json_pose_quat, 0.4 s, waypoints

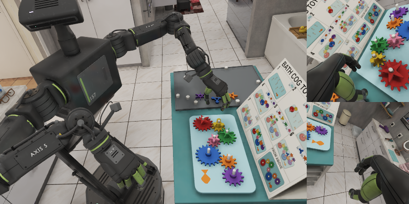R 411 -267 181, -1 0 -100, 99 -13 -1, 45, tips 15 17 124, 24 76 125, 7 77 125, -10 40 66, -22 39 59. L 515 232 76, -1 0 -100, -99 14 1, 55, tips 15 -12 124, 24 -82 126, 7 -82 125, -10 -40 66, -22 -39 59. Base. Camera 685 -500 738, -43 64 -64, 88 46 -12
{"right": {"position": [0.411, -0.267, 0.181], "rotation": [0.002, -0.750, -0.661, 0.003], "gripper": 0.045, "thumb": [0.015, 0.017, 0.124], "index": [0.024, 0.076, 0.125], "middle": [0.007, 0.077, 0.125], "ring": [-0.010, 0.040, 0.066], "little": [-0.022, 0.039, 0.059]}, "left": {"position": [0.515, 0.232, 0.076], "rotation": [0.002, 0.656, -0.755, -0.002], "gripper": 0.055, "thumb": [0.015, -0.012, 0.124], "index": [0.024, -0.082, 0.126], "middle": [0.007, -0.082, 0.125], "ring": [-0.010, -0.040, 0.066], "little": [-0.022, -0.039, 0.059]}, "base": [0.000, 0.000, 0.000]}

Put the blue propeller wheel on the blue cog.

{"right": {"position": [0.411, -0.267, 0.182], "rotation": [0.001, -0.751, -0.661, 0.003], "thumb": [0.015, 0.016, 0.124], "index": [0.024, 0.077, 0.125]}, "left": {"position": [0.488, 0.338, 0.046], "rotation": [0.002, 0.657, -0.754, -0.003], "little": [-0.021, -0.039, 0.060]}}
